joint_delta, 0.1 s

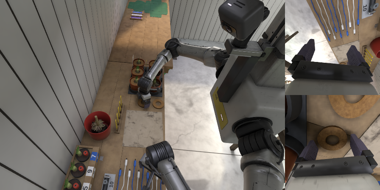R joints 63 50 -93 107 66 -73 32, 446 -241 25, -1 0 -100, -50 86 0, 94. L joints 119 64 -125 132 93 -75 -56, 379 288 249, 0 0 -100, 87 -50 0, 94. Torso joints 510. Base. Camera 449 498 956, 1 -65 -76, -100 -8 6

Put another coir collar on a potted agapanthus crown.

R492496498490493508497500 B500500500
